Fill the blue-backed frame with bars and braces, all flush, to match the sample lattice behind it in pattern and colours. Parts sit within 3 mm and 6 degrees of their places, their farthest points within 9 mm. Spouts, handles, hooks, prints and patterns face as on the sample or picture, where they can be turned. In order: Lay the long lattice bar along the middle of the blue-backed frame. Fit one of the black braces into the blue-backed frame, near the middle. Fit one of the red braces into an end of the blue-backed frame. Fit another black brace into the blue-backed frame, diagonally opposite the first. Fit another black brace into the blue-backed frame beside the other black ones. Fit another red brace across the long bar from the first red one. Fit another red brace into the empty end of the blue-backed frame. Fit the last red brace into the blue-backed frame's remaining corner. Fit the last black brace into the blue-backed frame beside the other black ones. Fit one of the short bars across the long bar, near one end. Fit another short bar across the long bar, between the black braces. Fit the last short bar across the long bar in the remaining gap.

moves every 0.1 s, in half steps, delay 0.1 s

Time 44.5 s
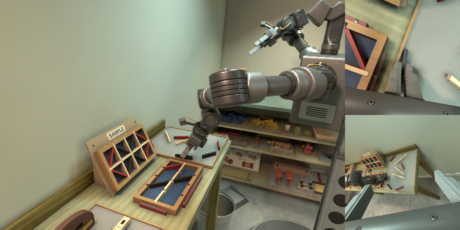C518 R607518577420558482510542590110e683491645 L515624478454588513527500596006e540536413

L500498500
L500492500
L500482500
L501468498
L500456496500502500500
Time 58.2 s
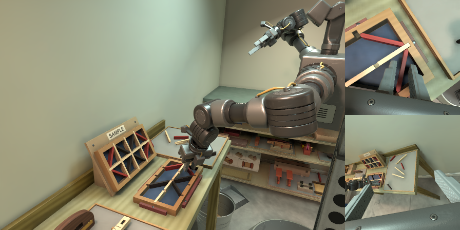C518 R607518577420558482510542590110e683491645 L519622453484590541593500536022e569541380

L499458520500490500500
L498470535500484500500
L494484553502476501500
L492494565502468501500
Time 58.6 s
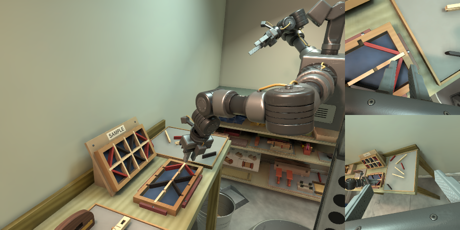C518 R607518577420558482510542590110e683491645 L519615460479590539589500546022e566540382

Re498500499 L493500572502464501500e444480550
L495500578502462501500
L494496580502460501500
L494498580502460501500
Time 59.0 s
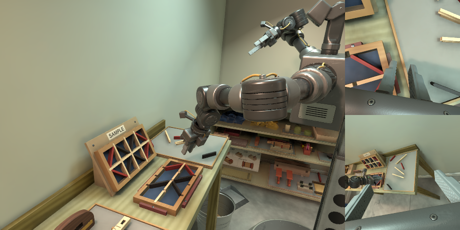C518 R607518577420558482510542590110e683491645 L518615475469589533573500568022e553535395

L492498579503460504500
L495500578501460503500
L495498578502460501500
L495498578502460501500e444470640
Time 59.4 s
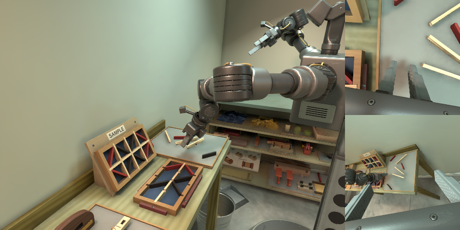C518 R607518577420558482510542590110e683491645 L516615491460588524552500586022e538531418

L495498578501460503500
L495498578501460503500
L496500576501460503500
L496500576501460503500
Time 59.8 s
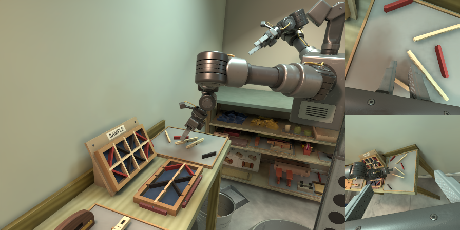C518 R607518577420558482510542590110e683491645 L515615507453587513526500597022e531526447

L496500576501460503500e504472645
L497502572501462503500e515472637
L497512561499468502500e517494614
L498522548499474502500e516508589
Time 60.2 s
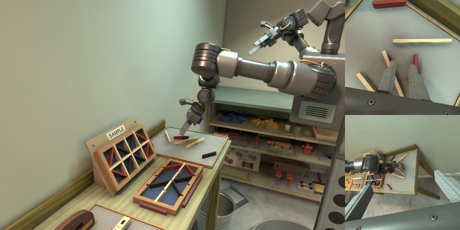C518 R607518577420558482510542590110e683491645 L514616522450587500500500600022e533523474

L497520532500482500500e515500563
L497514519502490501500e513496542
hold
hold
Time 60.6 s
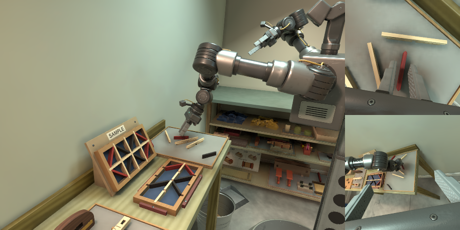C518 R607518577420558482510542590110e683491645 L514619527450586496491500600022e536523484

L500498500500500500500
L500500500
hold
L502502501
L502506501
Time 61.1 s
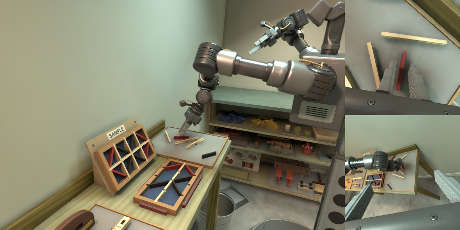C518 R607518577420558482510542590110e683491645 L514619527450586496491500600022e536523484

L500512500
L500520500
L500522500
L500518500
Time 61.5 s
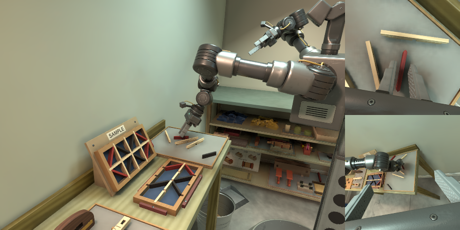C518 R607518577420558482510542590110e683491645 L514623527450586495491500600022e535525485

L500510500
hold
hold
L500500500500500500478
hold
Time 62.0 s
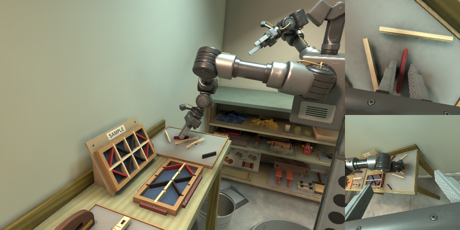C518 R607518577420558482510542590110e683491645 L514624527450586496491500600022e535526485

hold
hold
hold
hold
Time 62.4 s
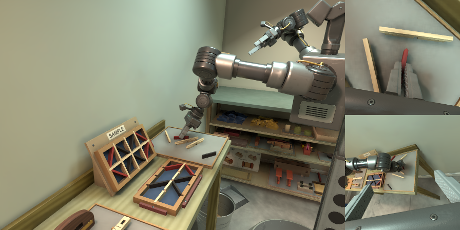C518 R607518577420558482510542590110e683491645 L514624527450586495491500600006e535527485

L500498500
L500490500
L500480500
L500464496
L501454489500498500500
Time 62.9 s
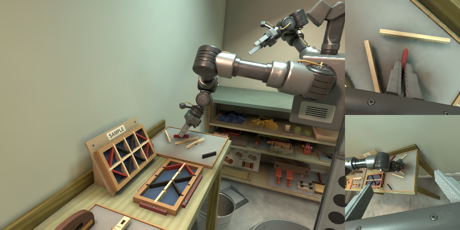C518 R607518577420558482510542590110e683491645 L514620527450586496491500600006e535524484

L497456474
L495468457498496499500
L492482431498496499500
L488494411500494500500e488488425
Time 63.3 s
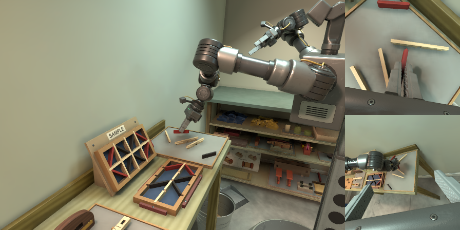C518 R607518577420558482509542590110e683491645 L513613519450586494489501599006e534519476

L487500395500494500500e487494409
L486502388500492500500e491494397
L486502384500492500500
L486502386500492500500
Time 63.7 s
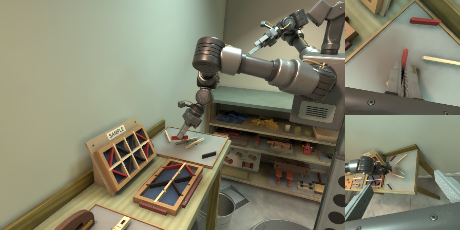C518 R607518577420558482509542590110e683491645 L510613496450586492484500599006e532518455

L486500388500492500500
L486500388498492499500
L487502386498492499500e524508385
L487502386500492500500
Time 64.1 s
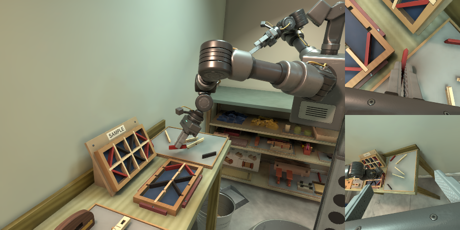C518 R607518577420558482509542590110e683491645 L507614473451587489478500598006e535520431

L487500386499492502500
L487500386499494502500
L486500388500494500500e561546378
L487502386500492500500
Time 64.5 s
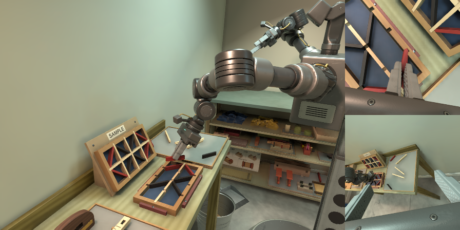C518 R607518577420558482509542590110e683491645 L504614447452587487473500596006e546526405

L486502386500492500500
L486500386499492502500
L486502388499492502500
L488506394499492502500
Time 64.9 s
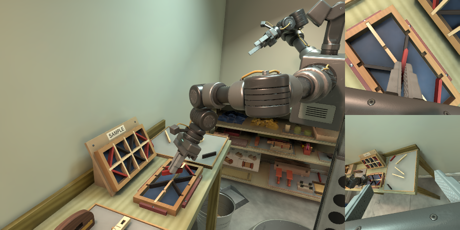C518 R607518577420558482509542590110e683491645 L501614423452586484468500595006e561537386

L490516408
L491526424500496500500
L493526447500496500500e526510479
L495518469
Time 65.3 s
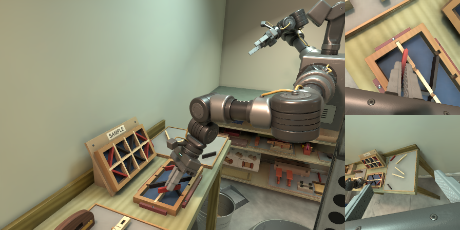C518 R607518577420558482510542590110e683491645 L500619410453587483465500594006e571543378

hold
L499502497
hold
hold
hold
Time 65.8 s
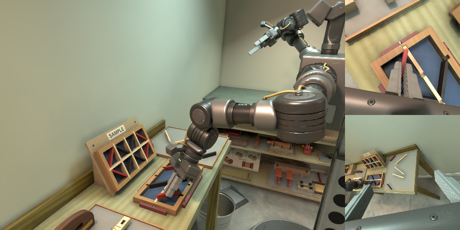C518 R607518577420558482510542590110e683491645 L499620408453586482465500594006e572543377

hold
hold
L501498503
hold
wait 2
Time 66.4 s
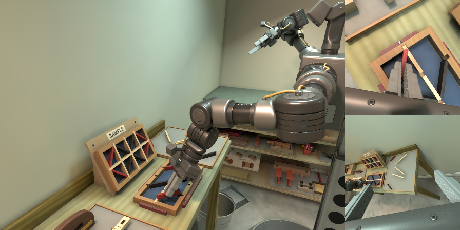C518 R607518577420558482510542590110e683491645 L499620408453586483465500594006e572543377

L500504500
L500510500
L503516499
L503520499
L503524499
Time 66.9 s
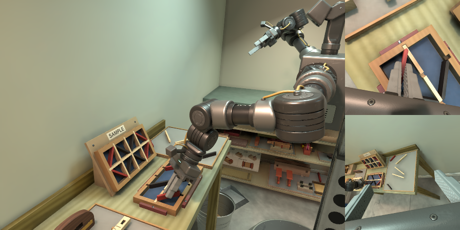C518 R607518577420558482510542590110e683491645 L500622408452586482465500594006e572543377

L500526500
L500530500
L499530497
L499524497
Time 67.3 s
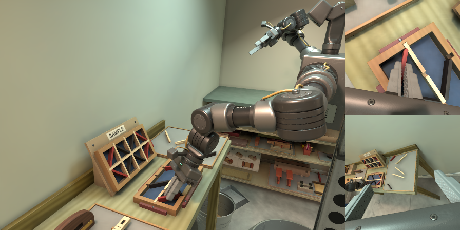C518 R608518577420557482509542590110e683491645 L500624409452586482465500594006e571543378

hold
hold
L498514495
L496510494
L496506491
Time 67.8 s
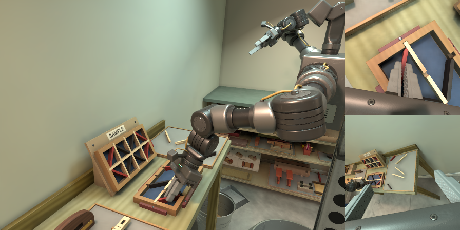C518 R608518577420558482509542590110e683491645 L500625409452586482465500594006e571543378

L496504491
L496502491
hold
hold
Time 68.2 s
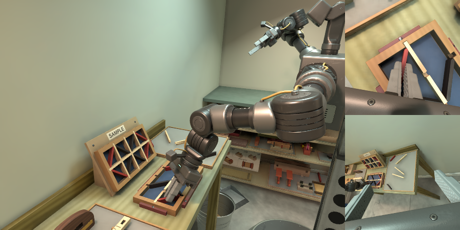C518 R607518577420558482510542590110e683491645 L500625408453587483466499594006e572543378

L496502491497498501500
L494502490
hold
hold
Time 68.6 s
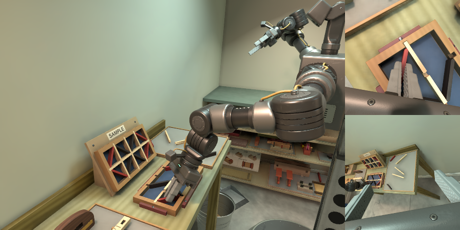C518 R607518577420558482510542590110e683491645 L500625408454587483465500594006e571543378

L493502487
hold
L494502486
hold
hold
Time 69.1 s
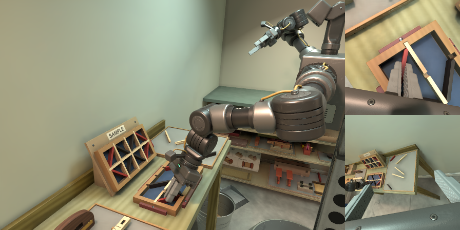C518 R607518577420558482510542590110e683491645 L499625408454587483465499594006e572543378

hold
L495506493
L496508496
L496510498
L498512499
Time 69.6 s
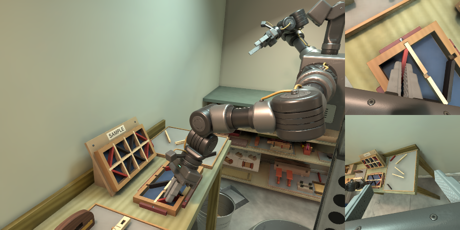C518 R607518577420558482509542590110e683491645 L499625408453586482465500594006e571543378

L500514500
hold
L499514502
hold
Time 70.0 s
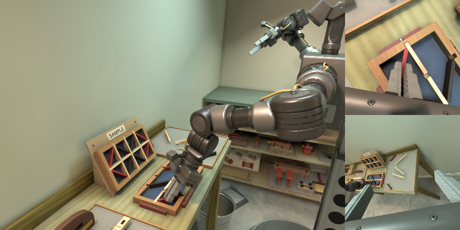C518 R607518577420558482509542590110e683491645 L499625408452586481464500593006e571543378

hold
R496500500 L499506502
L499502502502500496516
L497500501
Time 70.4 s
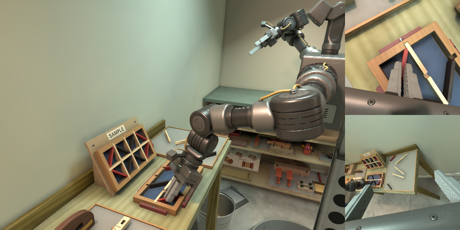C518 R607518577420558482510542590110e683491645 L500625408453586481464501593006e571543378

R498500499 L498500499
hold
hold
L500490500
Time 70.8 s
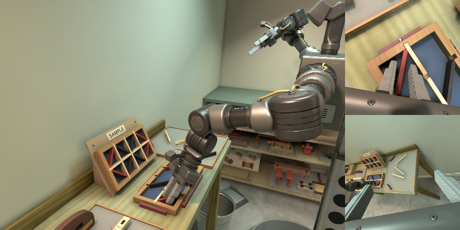C518 R607518577420558482510542590110e683491645 L499625408453587482464500593022e571543378

L499480502
L503466504500498500500
L505456507500496500500
L514460516502490496500
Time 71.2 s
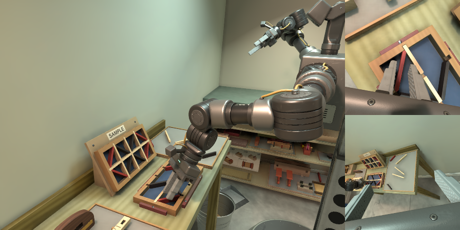C518 R607518577420558482510542590110e683491645 L500619409454587481463500593022e571542378

L522472524503482495500
L530486535504474493500
L537498543504470491500
Re502500501 L533504541504474491500e454474538
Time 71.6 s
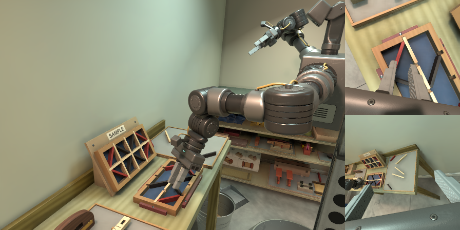C518 R607518577420558482510542590110e683491645 L506615415461589477449499586022e564539383

L526502529504480493500e469472531
L520498519503484495500e476470526
L521500520503484495500e478474522
L522500524504482496500e475476528
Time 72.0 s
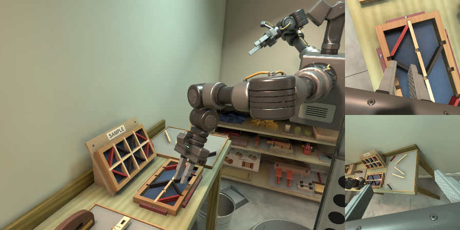C518 R607518577420558482510542590110e683491645 L511615421468591474437500577022e559533388

L531502536506476492500e469470536
L541500547509468491500e464464545
L548500555509464491500
L545500558511462492500
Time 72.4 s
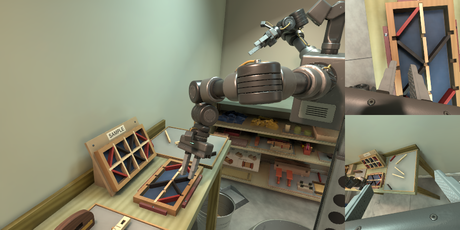C518 R607518577420558482510542590110e683491645 L518615429478594474423500564022e552527397

L534502562511462492500
L518502567511462492500
L494500575513464493500
L474500583512466495500e463478569
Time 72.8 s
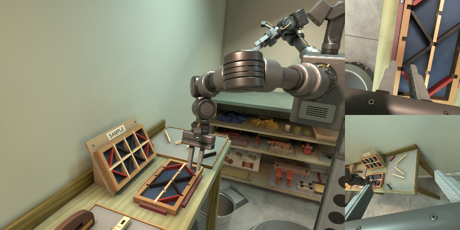C518 R607518577420558482510542590110e683491645 L522615443489597477409500541022e544523408

L455500587512468495500e463480578
L440500593511468496500e463486587
L435500595512470499500e466494590
L435500595512470499500
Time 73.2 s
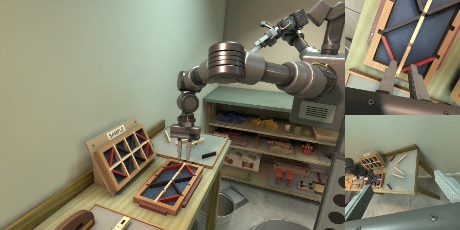C518 R607518577420558482510542590110e683491645 L511616462497598482402500519022e537520426

L432500596512470499500
L433500594512470499500
L433500594511470501500
L430500595512468504500
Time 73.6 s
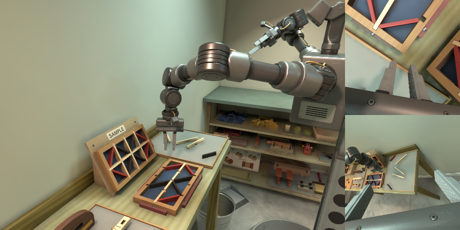C518 R607518577420558482510542590110e683491645 L496616484501600491400501494022e532522445

L431502593512468504500
L433504590512470504500e497524608
L444514577510476503500
L454520562507480504500
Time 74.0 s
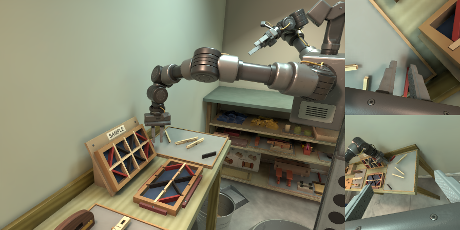C518 R607518577420558482510542590110e683491645 L484617500501600498403500477022e531528467

L467522539504486502500
L479514523504492502500
L490506511501496503500
L496500503
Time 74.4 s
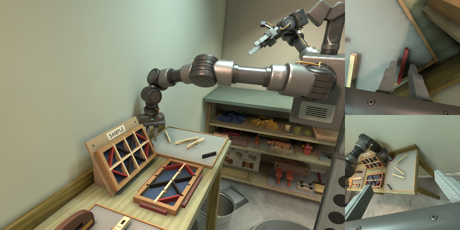C518 R607518577420558482510542590110e683491645 L480620506500600500405500470022e533534477

hold
hold
hold
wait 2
L499500497
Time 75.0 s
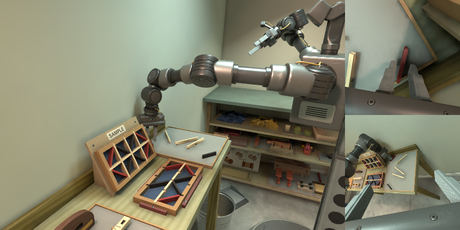C518 R607518577420558482510542590110e683491645 L479620506500600499405500470022e533533478

hold
hold
L501500498
hold
hold
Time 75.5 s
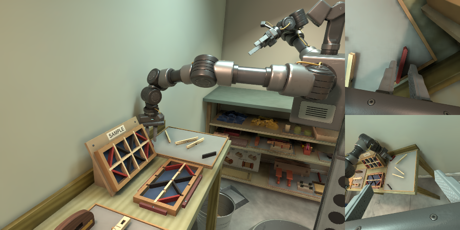C518 R607518577420558482510542590110e683491645 L479620506500600499405500470022e532533477

L502504501
L502508501
L502516501
L500522500
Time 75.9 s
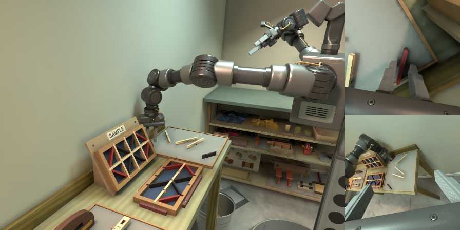C518 R607518577420558482510542590110e683491645 L479621506500600500405500470022e532534477

L500520500
L500514500
L500506500502500501500
hold
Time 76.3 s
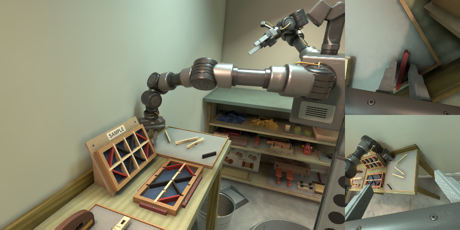C518 R607518577420558482510542590110e683491645 L479625506500600500405500470022e532537477

hold
L500498500500500500478
hold
hold
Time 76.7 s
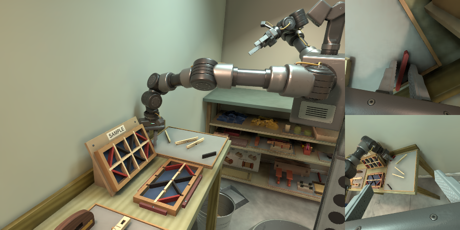C518 R607518577420558482510542590110e683491645 L479625506500600500405500469011e532537477

hold
hold
L500492500
L500482500
L502464496
